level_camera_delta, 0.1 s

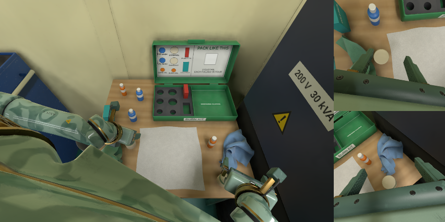R 248 504 128, 36 67 65, 87 0 -49, 110. L -149 533 277, 16 88 45, 94 1 -34, 71. Base. Head 29 54. Camera 662, 0 81 58, 100 0 0

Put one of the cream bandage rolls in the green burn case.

R500500500 L481513484500501500500 B500500500 E499500
